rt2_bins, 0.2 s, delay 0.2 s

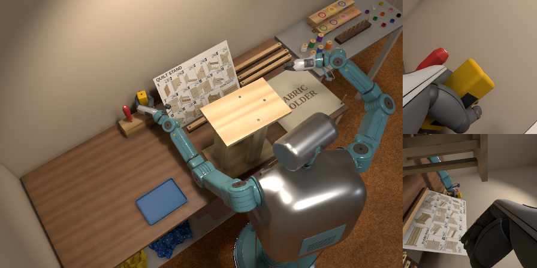R 594 -179 1124, 64 33 -69, -9 93 36, 0, tips 21 44 80, 17 48 124, 6 44 75. L 778 467 993, 99 -10 5, -10 -99 -1, 0, tips 18 -35 119, 21 -55 123, 5 -43 119. Base. Camera -326 515 2397, 49 -15 -86, -32 -95 -2

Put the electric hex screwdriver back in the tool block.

0 128 128 128 128 128 128 255 128 128 128 128 128 128 128 128 128 128 128 128 128 128 128 88 127 139 129 128 117 129 127 119 130 128 128 128
